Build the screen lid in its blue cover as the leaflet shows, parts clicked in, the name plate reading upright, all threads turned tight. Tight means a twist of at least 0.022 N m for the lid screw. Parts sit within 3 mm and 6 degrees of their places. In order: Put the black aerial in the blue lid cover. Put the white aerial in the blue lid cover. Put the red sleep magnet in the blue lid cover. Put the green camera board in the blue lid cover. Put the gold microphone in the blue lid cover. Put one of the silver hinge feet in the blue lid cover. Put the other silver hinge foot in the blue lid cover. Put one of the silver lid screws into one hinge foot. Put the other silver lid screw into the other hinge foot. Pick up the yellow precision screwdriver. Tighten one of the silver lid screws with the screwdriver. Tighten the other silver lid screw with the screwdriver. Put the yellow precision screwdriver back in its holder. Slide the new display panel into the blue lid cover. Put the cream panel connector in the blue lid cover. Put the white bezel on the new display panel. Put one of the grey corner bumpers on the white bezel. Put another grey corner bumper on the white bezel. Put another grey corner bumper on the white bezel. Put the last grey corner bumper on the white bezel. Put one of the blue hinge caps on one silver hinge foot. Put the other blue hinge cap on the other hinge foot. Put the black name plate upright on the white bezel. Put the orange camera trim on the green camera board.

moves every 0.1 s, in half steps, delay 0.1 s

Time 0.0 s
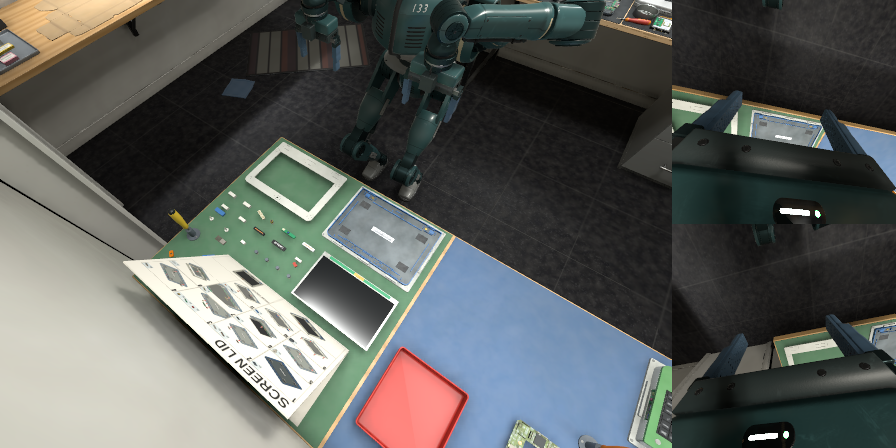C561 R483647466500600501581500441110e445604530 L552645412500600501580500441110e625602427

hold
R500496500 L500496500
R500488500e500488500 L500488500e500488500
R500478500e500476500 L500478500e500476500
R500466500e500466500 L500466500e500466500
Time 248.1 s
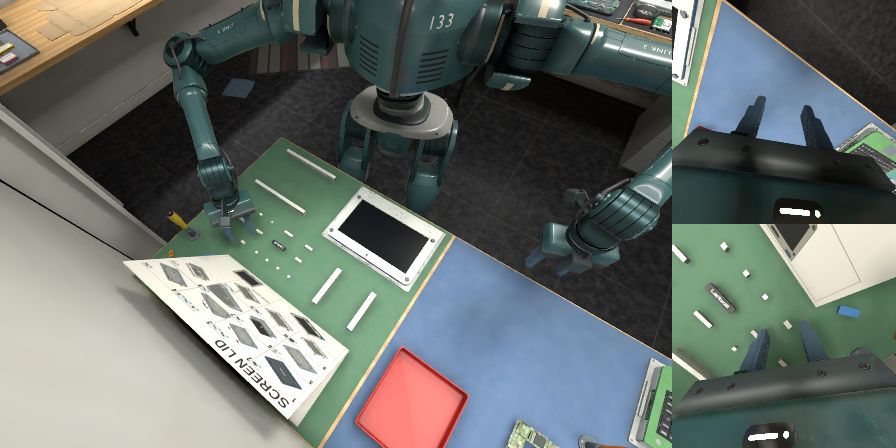C561 R426691345502597476410491458042e406614427 L604661310499600500596501471050e658592361

R424500460495538490500
R448500454495530492500
R466502457498522494500
R473506462498518496500
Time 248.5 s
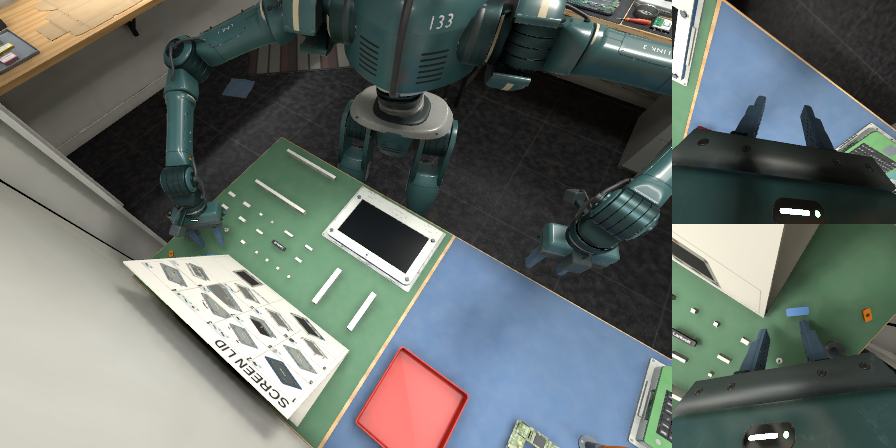C561 R409691338502596473401498484042e407615424 L604661310499600500596501471050e658592361

R484516475498512498500
R491522489
R498516496
R500506498500500500500
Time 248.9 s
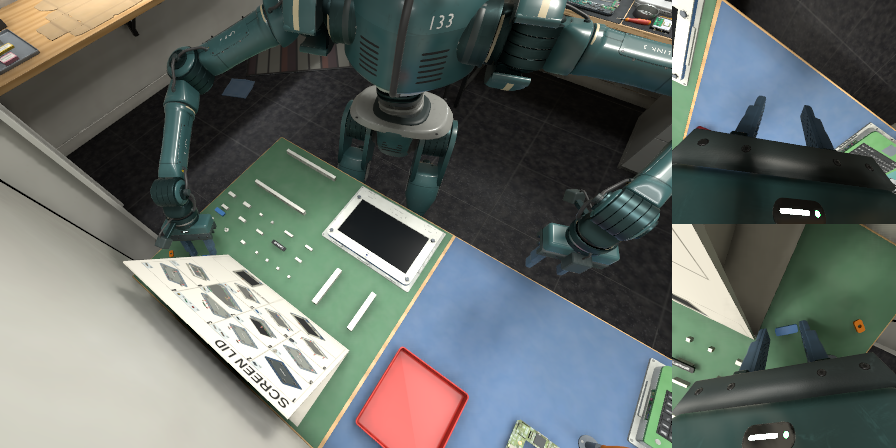C561 R404694331502596471400501496042e409618419 L604661310499600500596501471050e658592361

R500500500
hold
R500502500
R500512502
R500522502
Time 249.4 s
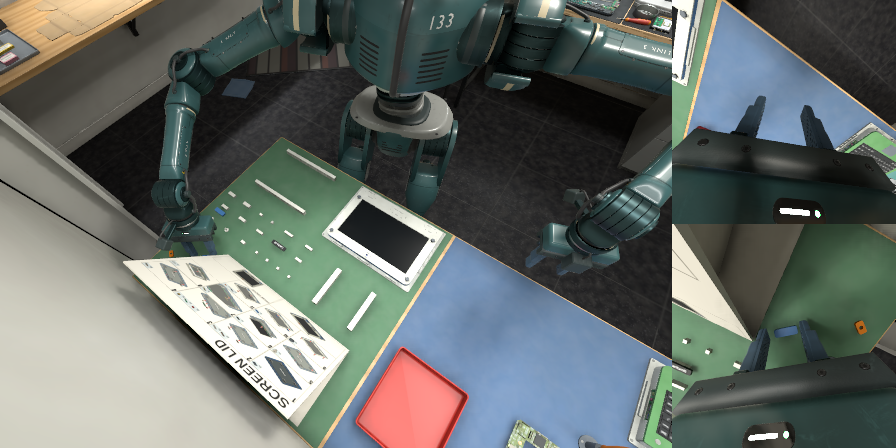C561 R404695331502596471400501496042e409618418 L604661310499600500596501471050e658592361

R500524500
R500522500
R500516502
R502508500
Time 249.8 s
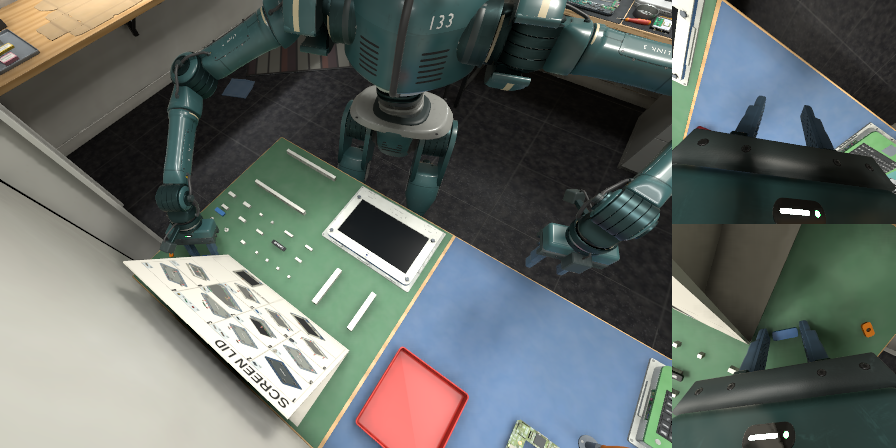C561 R404700331502596471400501496042e410620417 L604661310499600500596501471050e658592361

R500504500
hold
R500504500500502500500
hold
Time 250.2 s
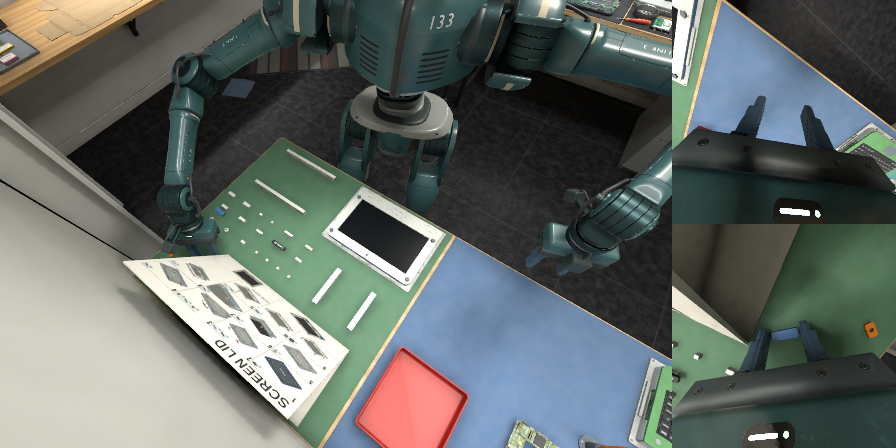C561 R404701332502596471400501496042e410621417 L604661310499600500596501471050e658592361

hold
R500498498
R500494498
hold
hold
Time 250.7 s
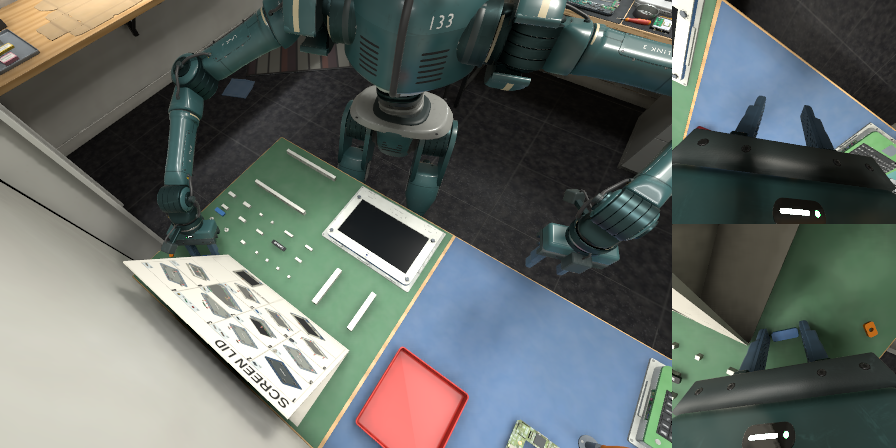C561 R404700331502596471400501497042e410620417 L604661310499600500596501471050e658592361

hold
R500500500500500500460
R500500500500500500460
R500500500500500500460
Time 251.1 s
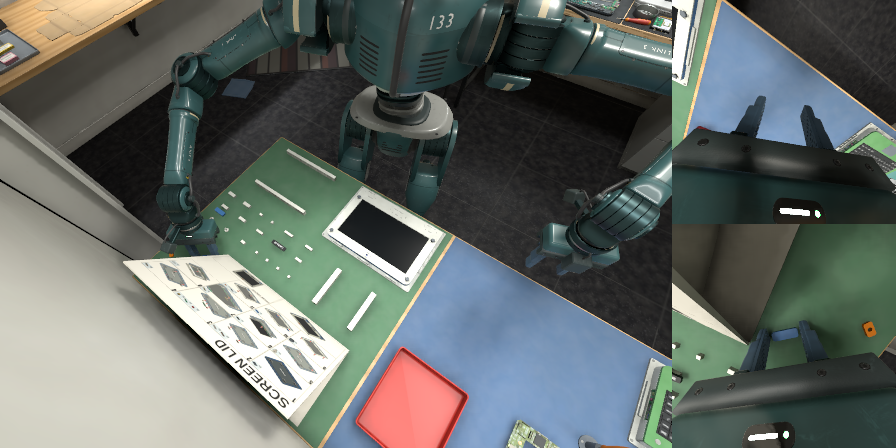C561 R404700331502596471400501497037e410620417 L604661310499600500596501471050e658592361

R500500500500500500490
R500500500500500500490
R500500500500500500490
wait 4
R500490500
R502480502
R502470502e491480507
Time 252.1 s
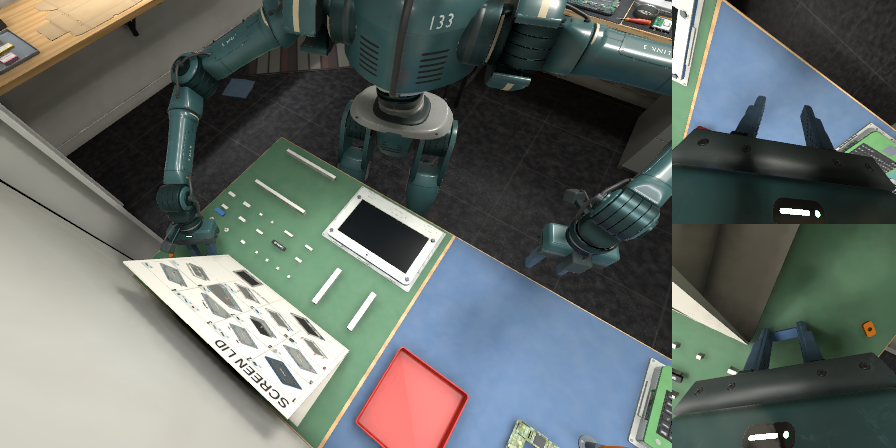C561 R404699331502596471400501497035e410620418 L604661310499600500596501471050e658592361

R502468504
R509472513500502500500
R518480525500504498500
R525488534500504500500
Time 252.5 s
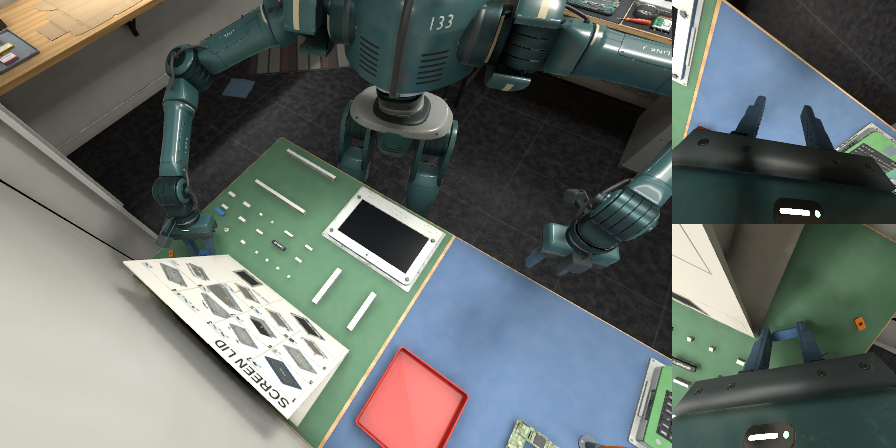C561 R405693333501596471400500497035e408616420 L604661310499600500596501471050e658592361

R534494541502506500500
R558500547502510500500
R582502549502514498500
R605502533502514498500
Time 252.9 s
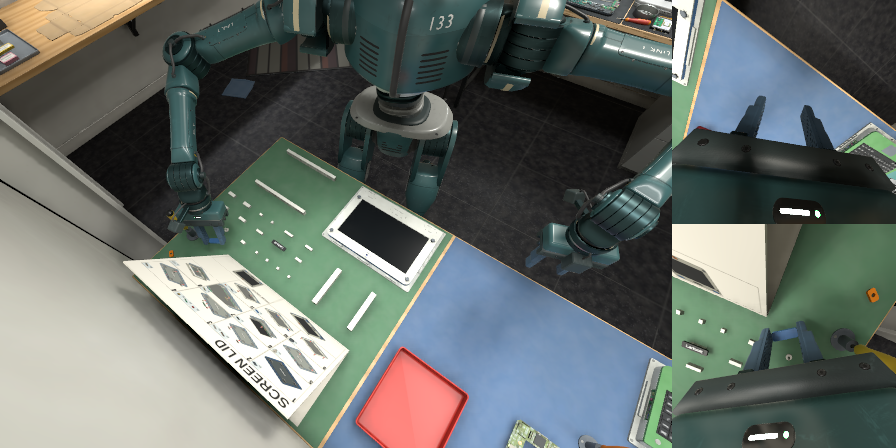C561 R413691341500596471400500502035e406614428 L604661310499600500596501471050e658592361

R616502515502514500500
R621502504502514500500
R619502504500514500500
R619502504500514500500e522536450
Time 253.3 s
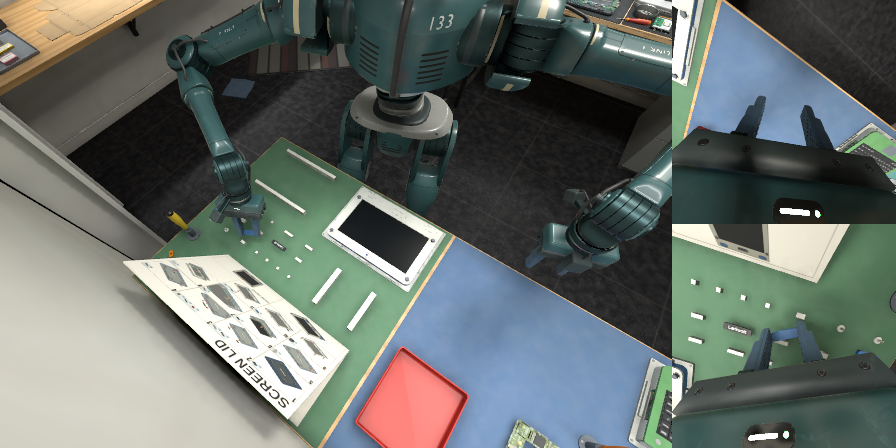C561 R437691346497596473401501513035e407617426 L604661310499600500596501471050e658592361

R619502504500516500500e529540441
R619500502500516500500
R621502504502514498500
R621502504502514498500
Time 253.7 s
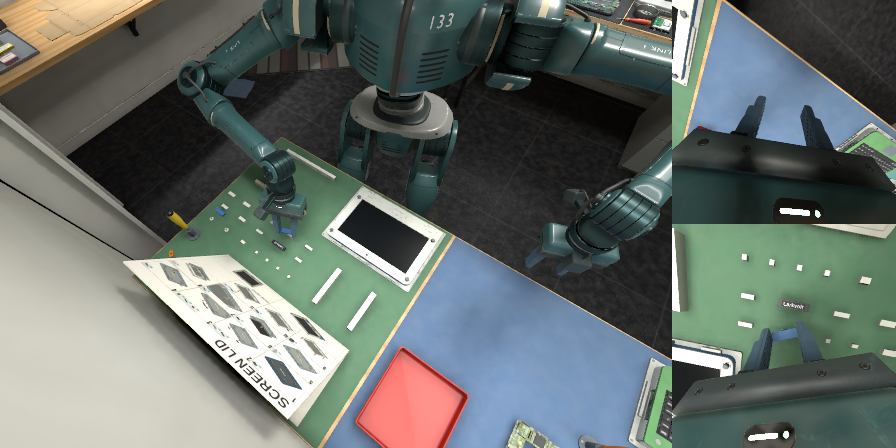C561 R463692347493596473403500524035e414626414 L604661310499600500596501471050e658592361

R621502504500514500500
R621500504500514500500
R619500504500514500500e587544431
R619502504500514500500e592532428
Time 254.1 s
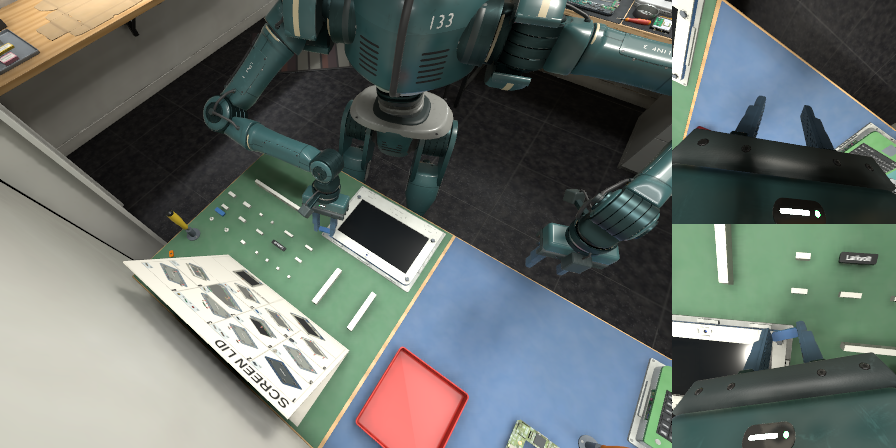C561 R489692348491596474406500534035e429638400 L604661310499600500596501471050e658592361

R621500502500514500500e593506416
R621500502500514500500e595478406
R619500502500514500500e601464411
R619500504500514498500e610466427
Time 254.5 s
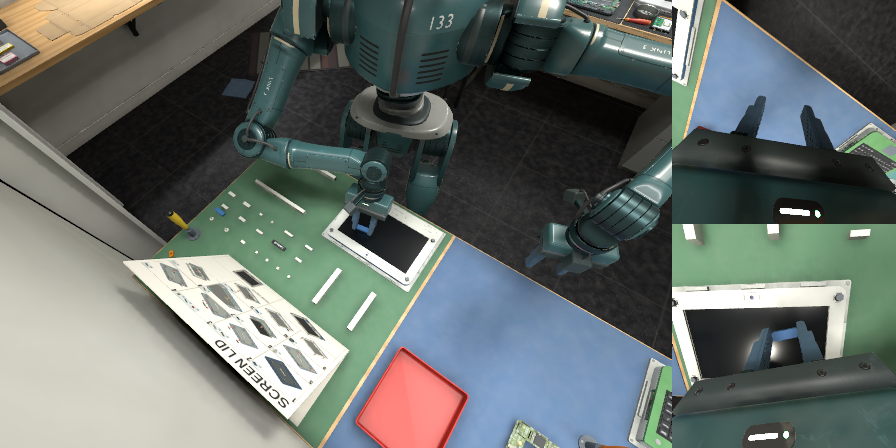C561 R515692349488596475410500544035e449640382 L604661310500600500596500471050e658592361

R619500504498514498500e616482450
R615500505498514500500e616500476
R609500503500512500500
R593502502500510498500
